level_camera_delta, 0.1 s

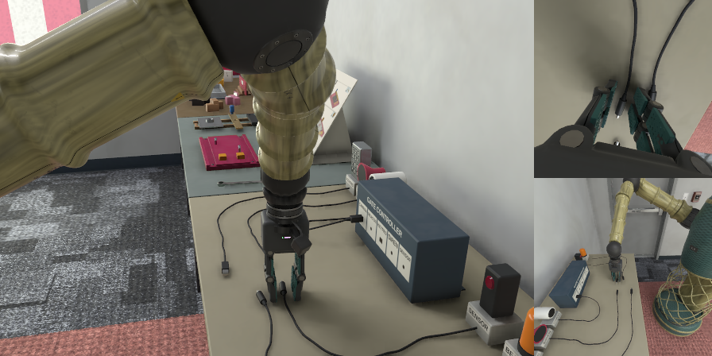R 28 535 796, 0 100 0, -100 0 -8, 31. Base. Camera 557, 0 37 93, 100 1 0

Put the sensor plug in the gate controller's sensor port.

R500503500
